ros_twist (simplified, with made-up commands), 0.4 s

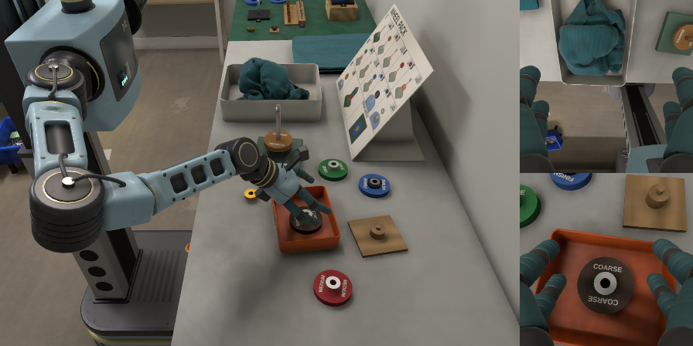R 539 -245 77, 68 20 -71, 28 -96 0, 81, tips 19 -49 131, 19 48 131, -19 49 131, -19 -49 132. L 479 231 397, 0 0 -100, 0 -100 0, 112, tips 19 66 131, 19 -66 131, -19 -66 131, -19 66 131. Base. Camera 456 -877 716, -3 75 -66, 100 1 -3

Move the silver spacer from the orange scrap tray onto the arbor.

right_twist: {linear: {x: -0.001, y: 0.004, z: -0.028}, angular: {x: 0.00, y: 0.00, z: 0.00}}
right_gripper: {position: 0.062}
right_thumb: {thumb_x: 0.000, thumb_y: 0.028, thumb_z: 0.000}
right_index: {index_x: 0.000, index_y: -0.028, index_z: 0.000}
right_middle: {middle_x: 0.000, middle_y: -0.028, middle_z: 0.000}
right_ring: {ring_x: 0.000, ring_y: 0.028, ring_z: 0.000}
left_twist: {linear: {x: 0.000, y: 0.000, z: 0.000}, angular: {x: 0.00, y: 0.00, z: 0.00}}
left_gripper: {position: 0.112}
left_thumb: {thumb_x: 0.000, thumb_y: 0.000, thumb_z: 0.000}
left_index: {index_x: 0.000, index_y: 0.000, index_z: 0.000}
left_middle: {middle_x: 0.000, middle_y: 0.000, middle_z: 0.000}
left_ring: {ring_x: 0.000, ring_y: 0.000, ring_z: 0.000}
cmd_vel: {linear: {x: 0.000, y: 0.000}, angular: {z: 0.000}}
